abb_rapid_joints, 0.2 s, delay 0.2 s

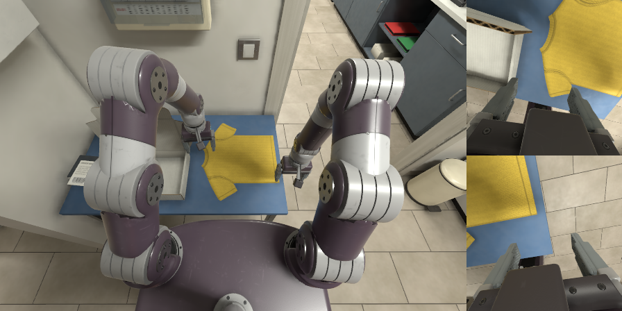R joints 6 27 23 121 0 9 -6, 352 -219 120, 0 0 -100, 0 -100 0, 87. L joints -10 32 4 111 0 33 16, 438 123 197, 0 0 -100, 11 -99 0, 85. Torso joints 744. Base. Head 0 58. Camera 11 0 826, 53 0 -85, 0 -100 0
T_ROB_R: MoveAbsJ [5.8,27.0,22.6,121.4,-0.1,9.3,-5.7], vmax, fine, tool0;
T_ROB_R: g_MoveTo 87.0;
T_ROB_L: MoveAbsJ [-9.9,32.2,3.9,110.9,-0.2,33.2,16.4], vmax, fine, tool0;
T_ROB_L: g_MoveTo 85.0;
Set_torso [744.2];
Set_base [0.0,0.0,0.0];
Set_head [0.0,58.0];

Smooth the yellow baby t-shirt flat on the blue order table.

T_ROB_R: MoveAbsJ [5.0,28.6,23.2,120.1,0.1,7.9,-5.1], vmax, fine, tool0;
T_ROB_R: g_MoveTo 82.5;
T_ROB_L: MoveAbsJ [-12.3,31.2,6.1,114.5,-0.2,28.5,28.0], vmax, fine, tool0;
T_ROB_L: g_MoveTo 79.0;
Set_base [-0.1,0.2,0.0];
